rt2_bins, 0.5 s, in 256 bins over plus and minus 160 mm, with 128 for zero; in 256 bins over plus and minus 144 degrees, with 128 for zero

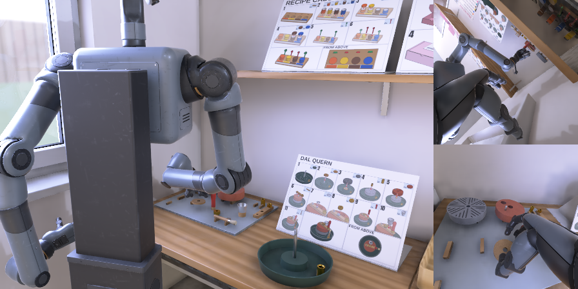R 485 -37 66, 30 24 -92, 56 -83 -3, 26, tips 17 17 109, 27 75 109, 6 44 68, -13 41 61. L 91 266 114, 88 34 32, -28 93 -22, 96, tips 17 13 122, 29 -106 123, 6 -107 125, -18 -107 121. Base. Camera -848 -456 614, 94 24 -23, 25 -97 0

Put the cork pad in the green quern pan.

0 109 91 178 128 128 119 214 128 130 127 127 122 128 128 127 134 128 127 133 128 128 128 128 128 128 0 128 128 128 128 128 128 128 128 128 128 128 128 128 128 128
